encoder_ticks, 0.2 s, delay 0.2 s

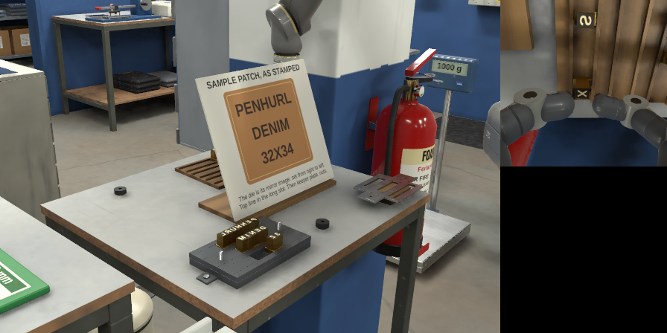R joints 44 51 -5 85 -8 52 -26, 486 -464 47, 0 0 -100, 78 -63 0, 15, tips 0 -20 158, 30 125 157, 0 18 160, -30 124 157. Torso joints 793. Base. Camera 418 760 446, 11 -93 -35, -99 -12 1
2551,2623,1993,3010,1952,2645,1749,15,0,-20,158,30,125,157,0,18,160,-30,124,157,793,0,0,2048

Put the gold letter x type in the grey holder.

2552,2635,1994,3008,1956,2634,1751,15,0,-21,158,30,124,158,0,17,160,-30,124,157,793,0,0,2048
